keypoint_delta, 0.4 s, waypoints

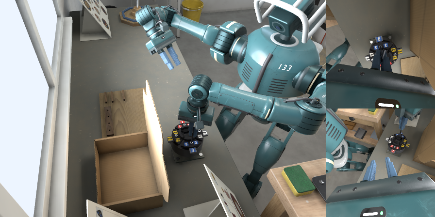R 52 601 832, 53 70 -48, -68 0 -74, 28. L 118 716 589, 0 100 -1, -97 0 25, 5. Base. Camera 878, 1 71 70, 100 -2 0

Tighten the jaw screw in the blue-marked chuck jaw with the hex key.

R500500500 L499501499518500512487500488
